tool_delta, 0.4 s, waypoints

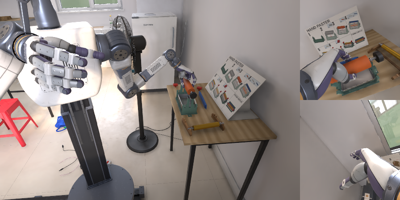R -110 104 307, 98 22 -3, 1 -19 -98, 96, tips 15 -12 123, 21 106 124, 4 106 125, -13 107 122, -28 104 102. L 225 523 994, 8 95 -30, -99 5 -10, 42, tips 15 -18 124, 23 -75 126, 6 -75 125, -10 -43 56, -22 -42 51. Camera 685, -2 53 85, 100 3 0

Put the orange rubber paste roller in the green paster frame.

R500501500 L489503523500501504485t504465489i498519496m500517494r500500500l500500500
